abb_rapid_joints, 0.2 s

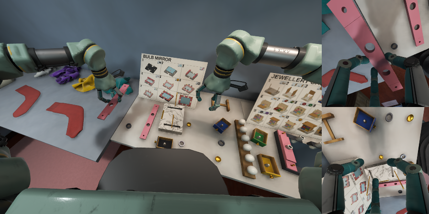R joints 104 45 -96 112 -116 111 87, 456 -212 1005, 0 -2 -100, -56 83 -2, 62, tips 0 -39 146, 34 20 146, -33 20 146. L joints 108 47 -112 102 -108 95 -82, 500 271 964, 0 -1 -100, -25 -97 1, 36, tips 0 33 147, 17 -14 145, -19 -14 145. Torso joints 349. Base. Head 2 50. Camera 103 3 1379, 64 2 -77, 3 -100 0
T_ROB_R: MoveAbsJ [103.8,44.5,-95.8,111.7,-116.0,110.9,86.7], vmax, fine, tool0;
T_ROB_R: g_MoveTo 61.8;
T_ROB_R: Set_thumb [0.0,-38.7,146.2];
T_ROB_R: Set_index [34.0,19.8,146.2];
T_ROB_R: Set_middle [-33.4,19.6,146.4];
T_ROB_L: MoveAbsJ [108.3,47.3,-111.7,101.5,-108.1,95.0,-81.9], vmax, fine, tool0;
T_ROB_L: g_MoveTo 36.4;
T_ROB_L: Set_thumb [0.0,33.2,147.0];
T_ROB_L: Set_index [17.0,-14.2,144.6];
T_ROB_L: Set_middle [-18.5,-14.2,144.7];
Set_torso [349.2];
Set_base [0.0,0.0,0.0];
Set_head [1.8,49.9];

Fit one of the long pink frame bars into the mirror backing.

T_ROB_R: MoveAbsJ [103.9,41.0,-95.8,111.2,-114.7,109.2,77.9], vmax, fine, tool0;
T_ROB_R: g_MoveTo 62.0;
T_ROB_R: Set_thumb [0.0,-39.0,146.2];
T_ROB_R: Set_index [34.2,19.7,146.2];
T_ROB_R: Set_middle [-34.2,19.0,146.5];
T_ROB_L: MoveAbsJ [108.8,47.4,-112.0,100.9,-108.0,95.5,-82.9], vmax, fine, tool0;
T_ROB_L: g_MoveTo 21.7;
T_ROB_L: Set_thumb [0.0,22.1,143.8];
T_ROB_L: Set_index [12.7,-7.8,142.0];
T_ROB_L: Set_middle [-14.7,-8.9,142.8];
Set_base [0.0,0.2,0.0];
